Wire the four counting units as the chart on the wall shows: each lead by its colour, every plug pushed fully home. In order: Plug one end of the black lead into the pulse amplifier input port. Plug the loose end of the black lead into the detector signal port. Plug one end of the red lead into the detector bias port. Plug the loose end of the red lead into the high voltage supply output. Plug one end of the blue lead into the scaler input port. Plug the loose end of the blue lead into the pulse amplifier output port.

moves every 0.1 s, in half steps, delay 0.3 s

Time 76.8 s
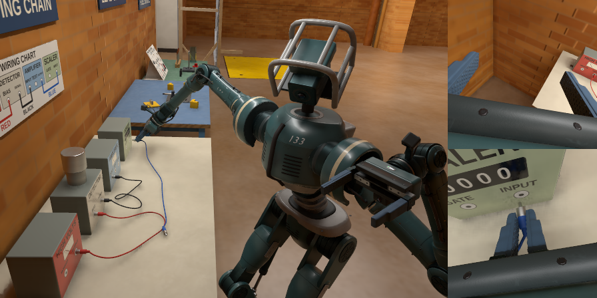C525 R402677635431572497495499600012e487586607 L560590381416524452451504587110e637644396

hold
hold
hold
hold
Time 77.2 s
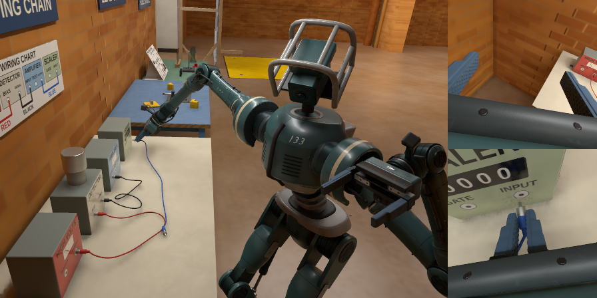C525 R402677635431572497495499600012e487586607 L560590381416524452451504587110e637644396

hold
R496504504
R490506507
R486506506
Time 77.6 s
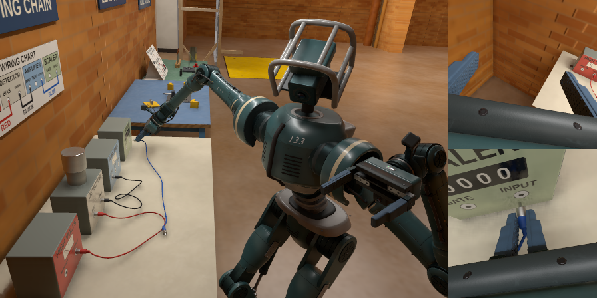C525 R402677635431572497495499600012e487586607 L560590381416524452451504587110e637644396

R484502501
R482498498499500501500
R482498498
R480500500
